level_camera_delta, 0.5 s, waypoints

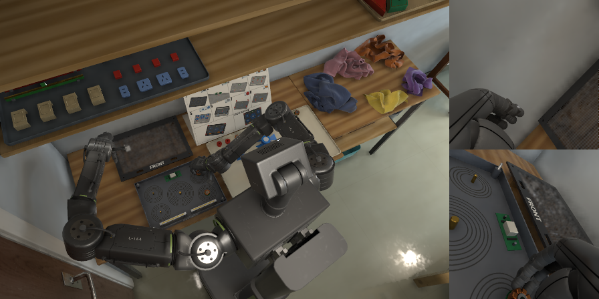R -64 1320 582, 0 100 1, -91 0 42, 17, tips 13 23 104, 20 51 105, 5 55 105, -8 35 47, -18 35 43. L -374 1078 566, 0 100 0, 33 0 -94, 81, tips 13 10 103, 18 -89 104, 3 -90 105, -11 -90 102, -24 -88 86. Base. Camera 1362, 4 88 47, 100 -4 0

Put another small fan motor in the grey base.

R500511499500500500485t501508498i500497499m500495498r500500500l500499501 L500500500500500500500 B500500500
